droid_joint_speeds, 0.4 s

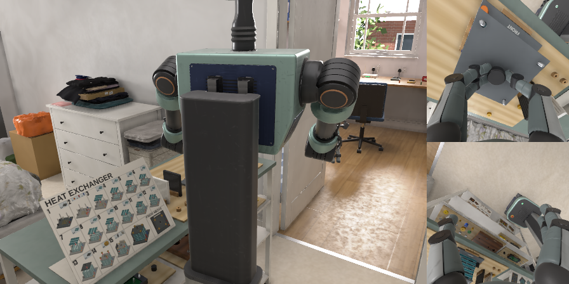R joints 36 -10 77 -9 -113 148, 583 -167 226, -1 0 -100, -83 -56 1, 126, tips 0 -80 143, 12 78 144, -12 79 144. L joints 25 19 80 17 -104 16, 539 371 158, 0 0 -100, -94 -33 0, 22, tips 0 19 145, 12 -19 146, -12 -21 146. Torso joints 917. Base. Camera -807 -329 759, 84 42 -33, 44 -90 -3

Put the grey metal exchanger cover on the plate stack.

[0.01, 0.00, -0.01, 0.00, 0.00, 0.00, 0.00, 0.000, 0.000, 0.000, 0.000, 0.000, 0.000, 0.000, 0.000, 0.000, 0.01, 0.00, -0.01, 0.00, 0.00, 0.00, 0.73, 0.000, 0.047, 0.011, 0.000, -0.038, 0.006, 0.000, -0.046, 0.009, 0.000, 0.000, 0.000, 0.000]
